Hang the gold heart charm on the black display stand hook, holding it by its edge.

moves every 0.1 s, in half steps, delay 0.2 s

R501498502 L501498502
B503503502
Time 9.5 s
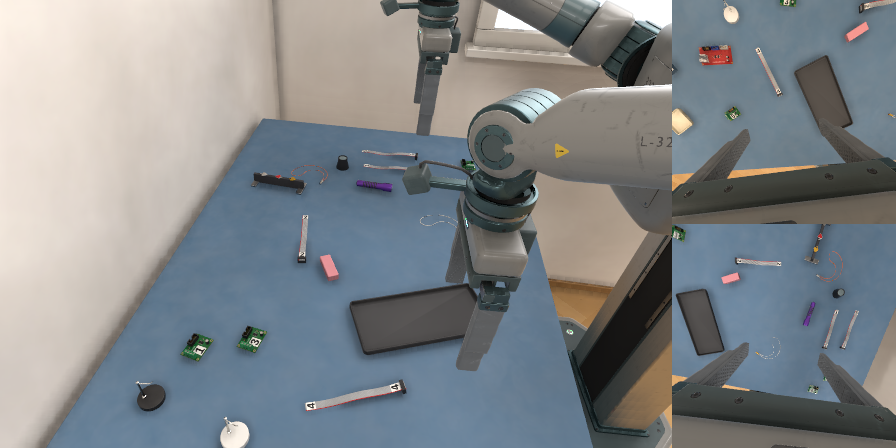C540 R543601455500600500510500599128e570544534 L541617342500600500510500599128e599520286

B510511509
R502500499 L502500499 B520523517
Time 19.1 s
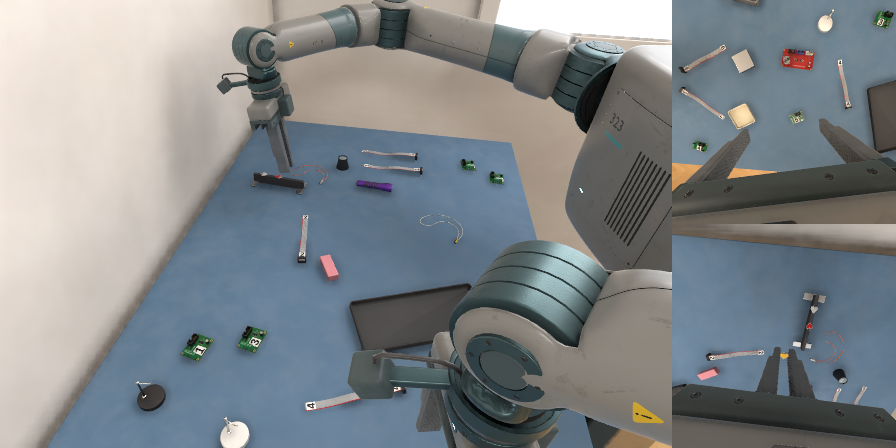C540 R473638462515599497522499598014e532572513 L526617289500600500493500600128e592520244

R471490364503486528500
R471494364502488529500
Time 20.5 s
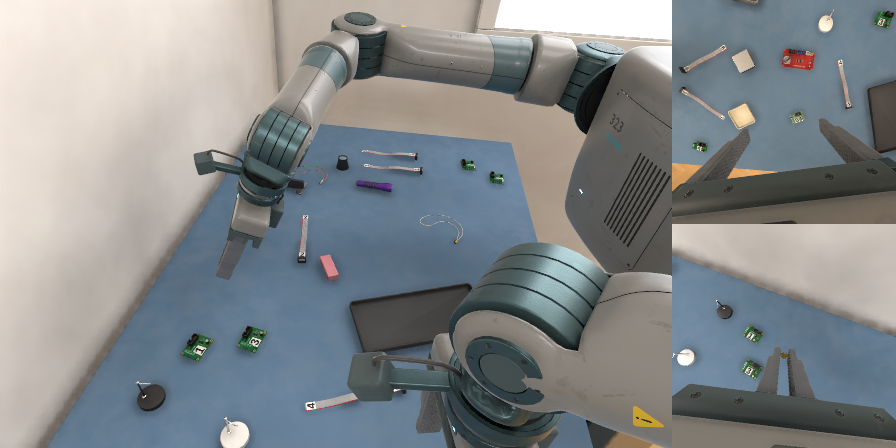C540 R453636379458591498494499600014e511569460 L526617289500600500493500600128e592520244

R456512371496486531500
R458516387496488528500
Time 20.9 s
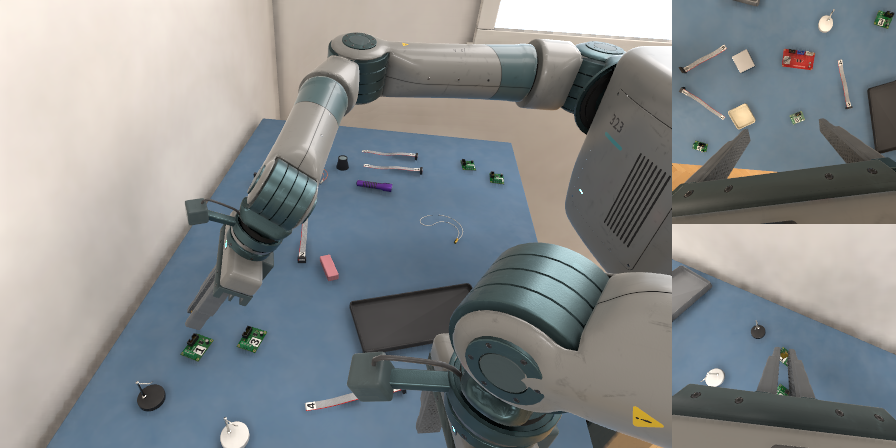C540 R446638355443582493487499599014e510572440 L526617289500600500493500600128e592520244

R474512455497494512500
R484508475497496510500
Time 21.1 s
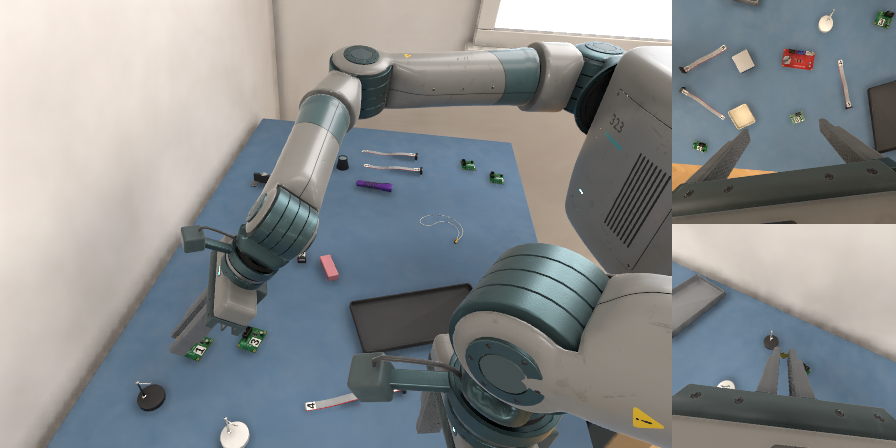C540 R441640344437577490483499599014e511576430 L526617289500600500493500600128e592520244

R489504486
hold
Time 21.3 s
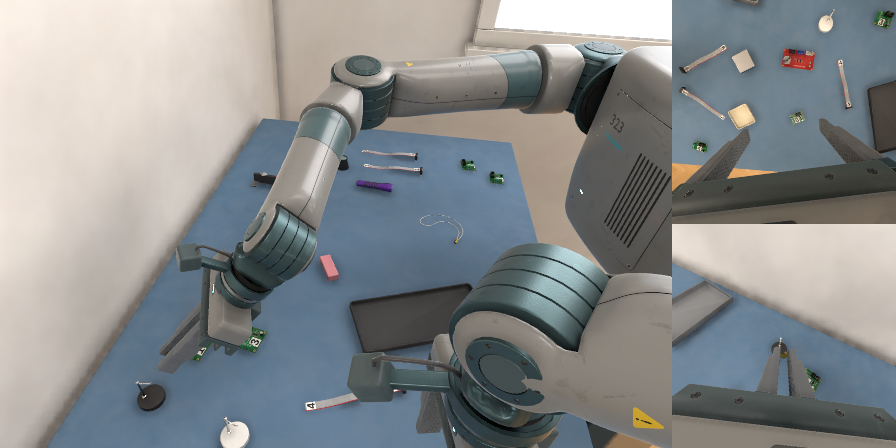C540 R440641341435575488481499598014e512577428 L526617289500600500493500600128e592520244

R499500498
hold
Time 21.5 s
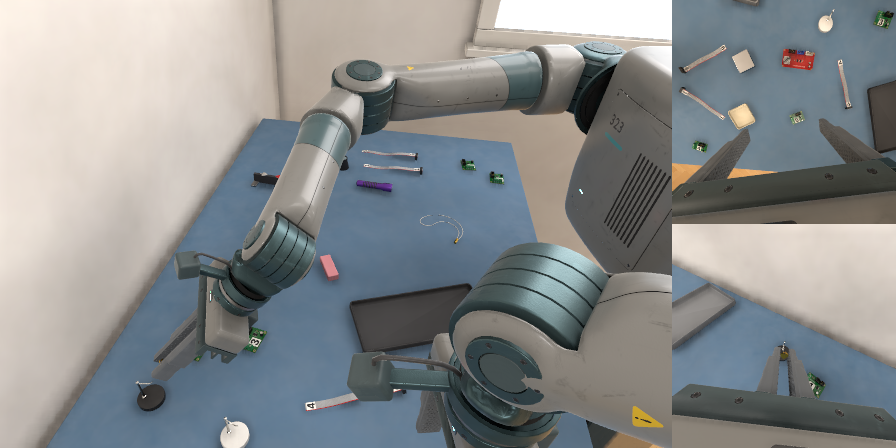C540 R438642339434574487481500598014e512578427 L526617289500600500493500600128e592520244

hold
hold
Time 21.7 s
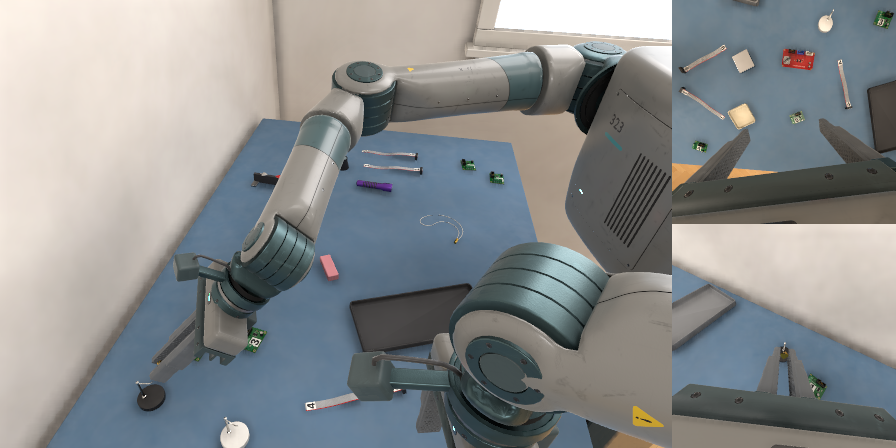C540 R438642338433573487481500598014e512578426 L526617289500600500493500600128e592520244

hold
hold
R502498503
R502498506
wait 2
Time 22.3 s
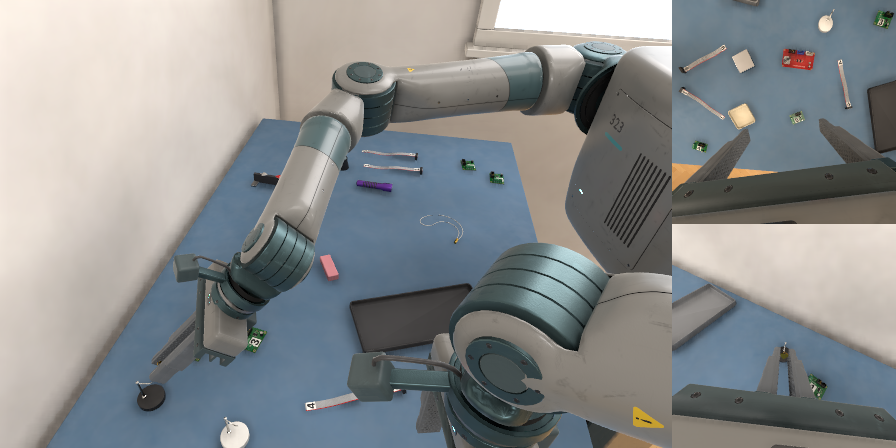C540 R438642338433573487481500598014e512578426 L526617289500600500493500600128e592520244

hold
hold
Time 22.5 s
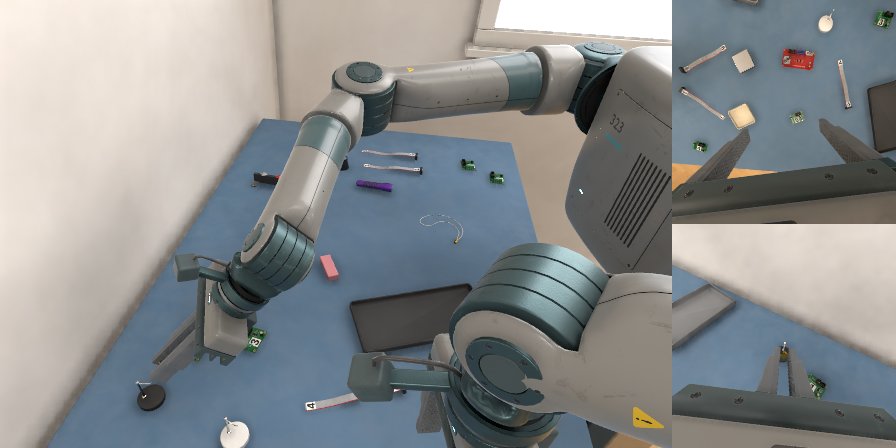C540 R438642339433573487481500598014e512578426 L526617289500600500493500600128e592520244

R501508502499500508500
R500518503496500515500
R497532502495500524500
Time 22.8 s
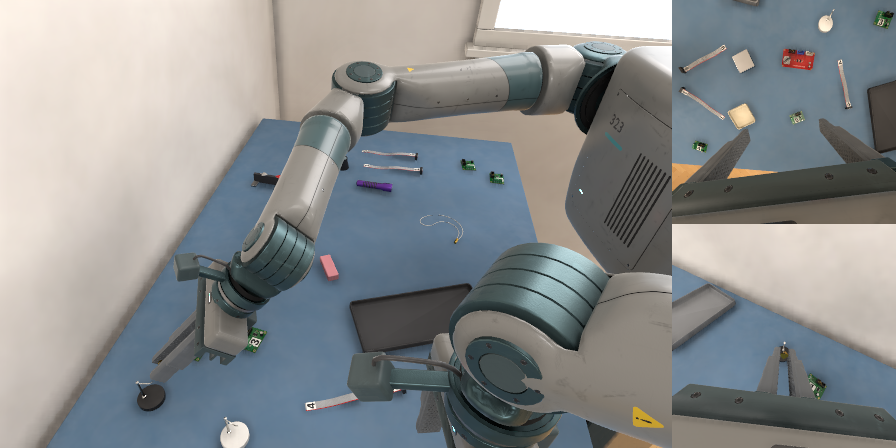C540 R438642339433573487481500598014e512578426 L526617289500600500493500600128e592520244

R491538502493502528500
R488536501495502526500
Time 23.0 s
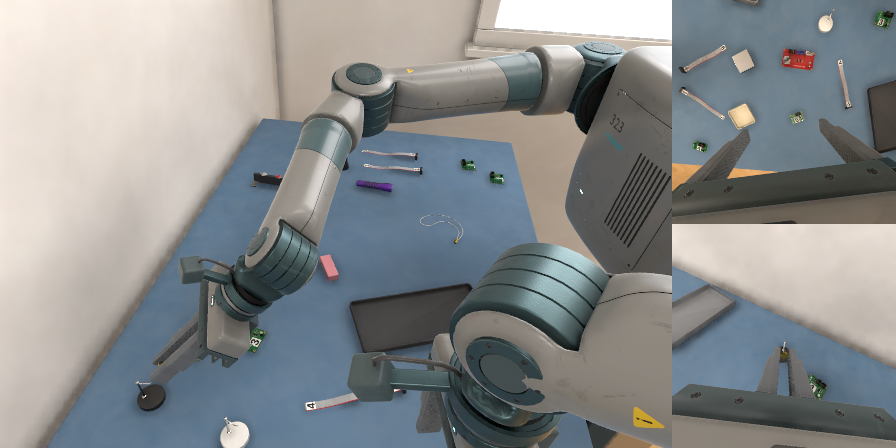C540 R438644339431571487481499598014e512579427 L526617289500600500493500600128e592520244

R487528500496500521500
R489516498498500514500
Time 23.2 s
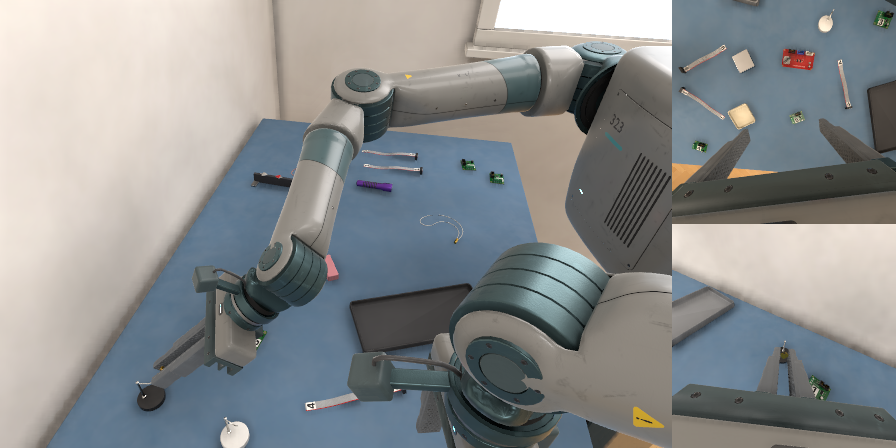C540 R437648339424564486481500598014e512585427 L526617289500600500493500600128e592520244

R493508500
R496504501
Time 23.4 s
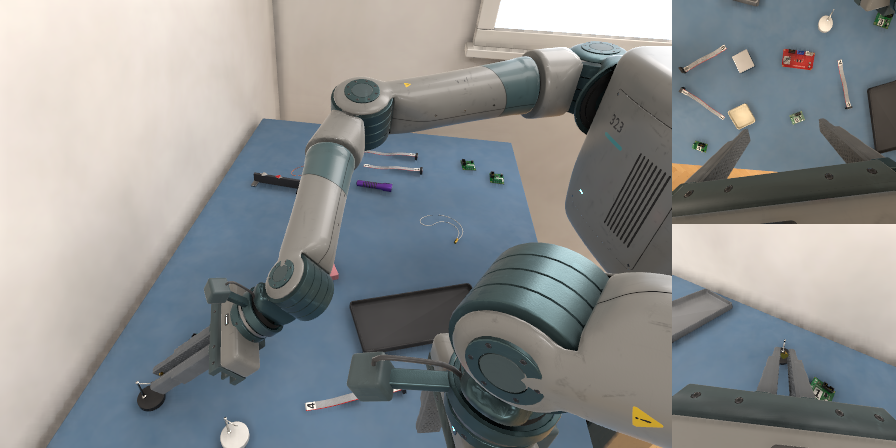C540 R436650339421560485481500598014e512586427 L526617289500600500493500600128e592520244

hold
hold
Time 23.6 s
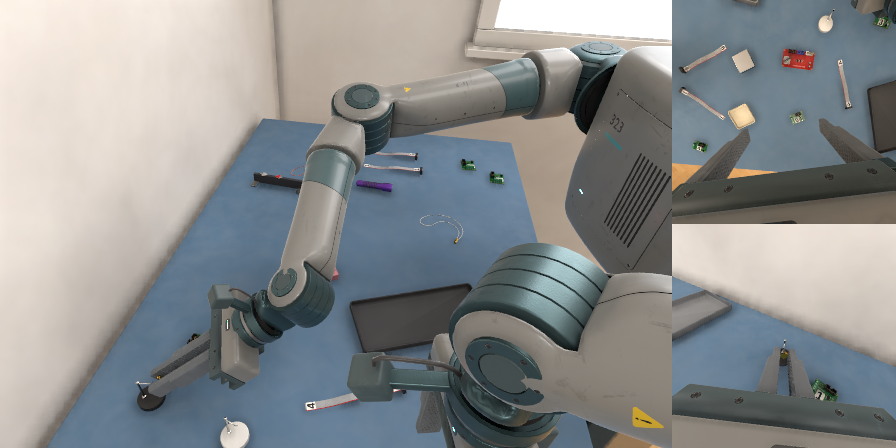C540 R435652338420557485481500598014e512588427 L526617289500600500493500600128e592520244

hold
hold
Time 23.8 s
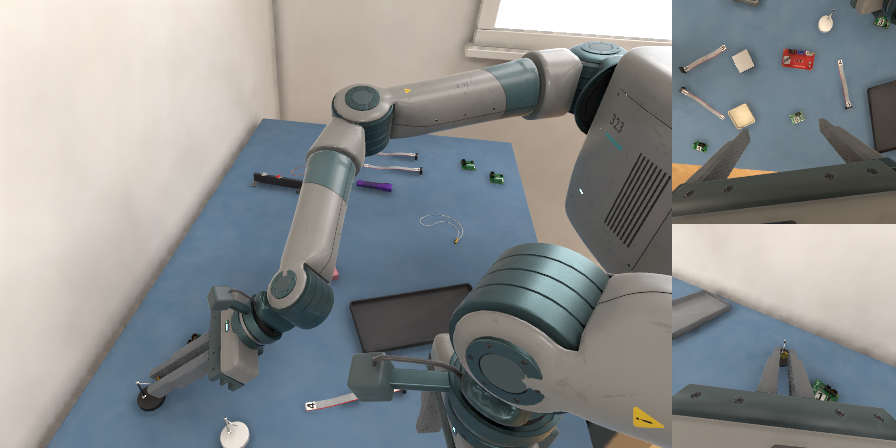C540 R434652338419557485481500598014e513588426 L526617289500600500493500600128e592520244

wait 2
R500498500
R496500498
R494500499
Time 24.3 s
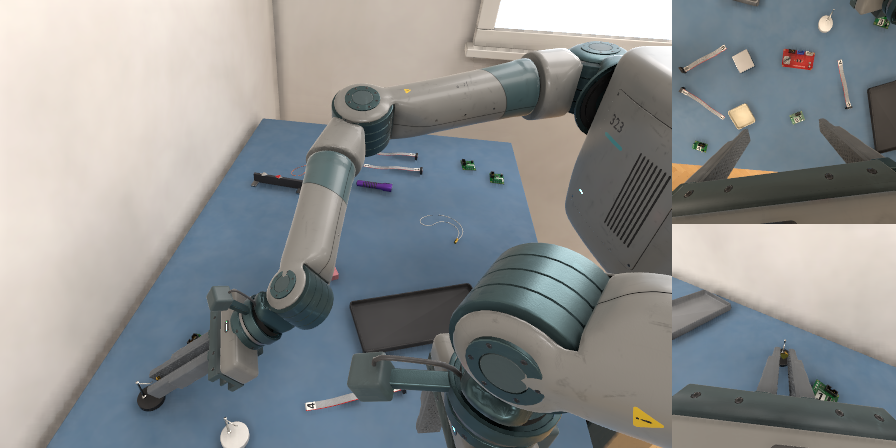C540 R434652338419557485481500598014e513588426 L526617289500600500493500600128e592520244

R494500499
R496500501
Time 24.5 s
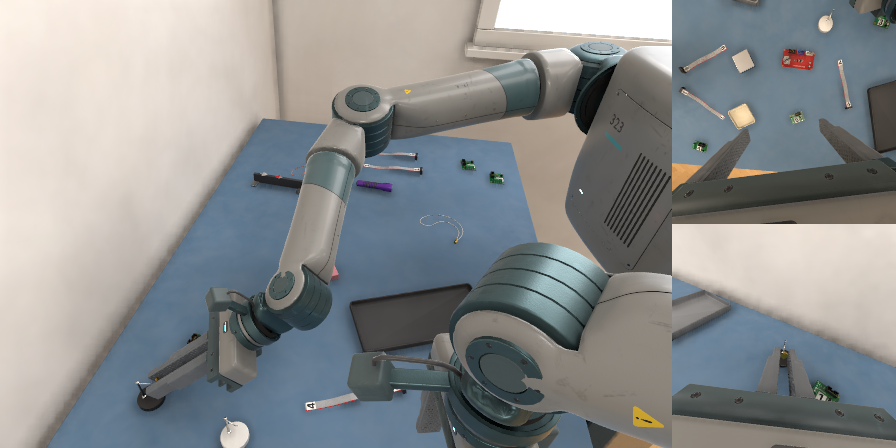C540 R434652338419557485481500598014e513588426 L526617289500600500493500600128e592520244

R496500501
R496500501
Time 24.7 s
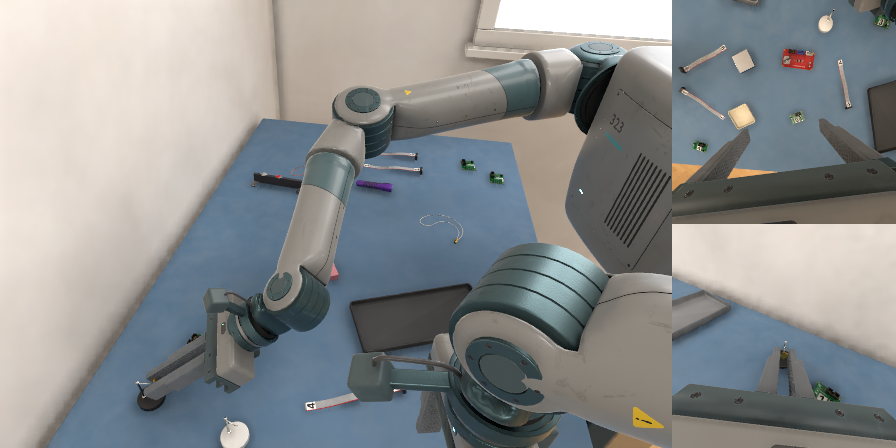C540 R433652338419557485481500598014e513588426 L526617289500600500493500600128e592520244

R496500501
R496502501
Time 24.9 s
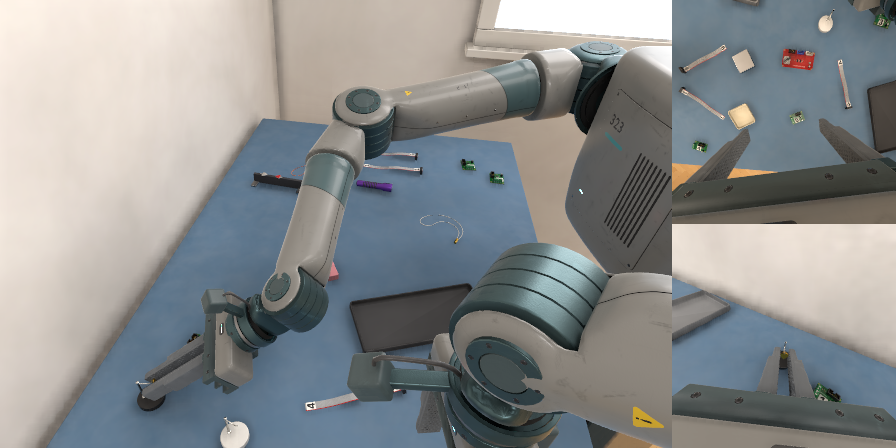C540 R432653338419557485481500598014e513589425 L526617289500600500493500600128e592520244

R496504501
R496504501
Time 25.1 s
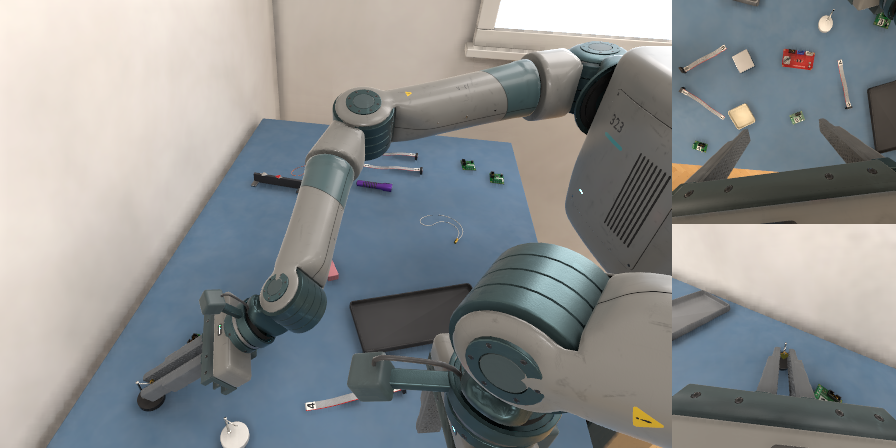C540 R432653337419557485481500598014e513589425 L526617289500600500493500600128e592520244

R497504502
hold
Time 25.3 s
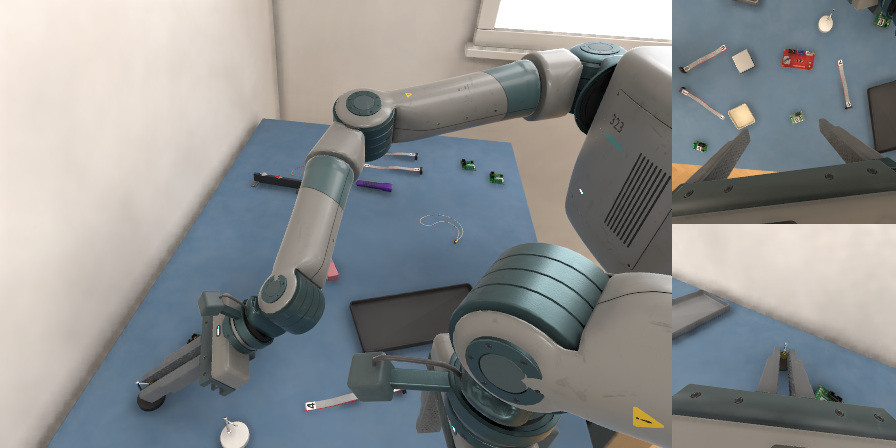C540 R431654337419557485481500598014e513589424 L526617289500600500493500600128e592520244

hold
hold
